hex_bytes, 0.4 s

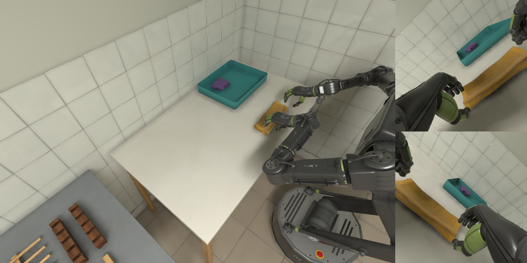R 493 852 953, -25 95 17, -80 -30 51, 41, tips 15 19 124, 21 75 125, 4 75 125, -12 75 122, -28 78 110. L 354 855 778, -22 95 22, 68 31 -66, 41, tips 15 -19 124, 21 -75 125, 4 -75 125, -13 -75 122, -28 -78 109. Base. Camera 1722, -5 75 66, 100 6 0

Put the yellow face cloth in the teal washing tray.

7E48887EC9C28C75218B68008008008008008008008008008008008008008008007E878A8046438B4AE28B8800800800800800800800800800800800800800800800800800800
